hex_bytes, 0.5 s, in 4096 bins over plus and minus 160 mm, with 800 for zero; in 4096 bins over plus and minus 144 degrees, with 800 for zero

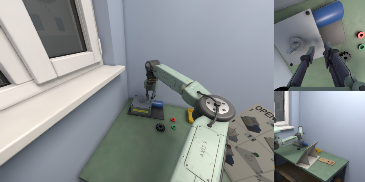R 95 405 557, 1 100 1, 84 0 -55, 26. Base. Camera 537, 0 51 86, 100 0 0

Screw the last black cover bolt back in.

96A7A77CC7FC80C4C5C81800800800
